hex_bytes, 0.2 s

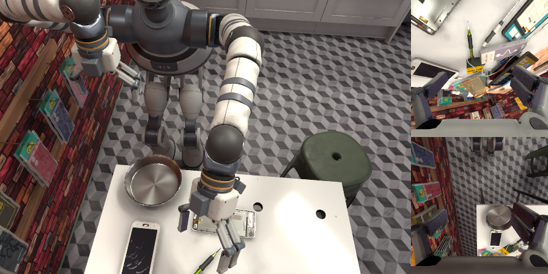R -219 533 509, 0 100 0, 100 0 -8, 120. L 6 631 177, -16 81 -56, 68 -32 -66, 120. Camera 745, 2 81 59, 100 -2 0

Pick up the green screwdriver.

8008008008007FFA655568077F88327F67FB803555
